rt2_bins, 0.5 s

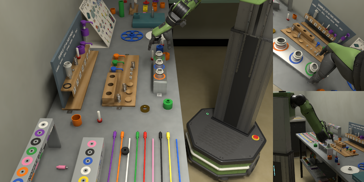R 345 -334 144, -1 -1 -100, 70 -71 0, 62, tips 15 -5 124, 15 100 125, 6 44 75, -10 40 66. Base. Camera 1361 427 857, -58 -53 -62, -66 75 -3

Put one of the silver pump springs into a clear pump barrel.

0 182 132 133 114 142 176 184 128 141 128 128 113 128 128 128 128 128 128 128 128 128 128
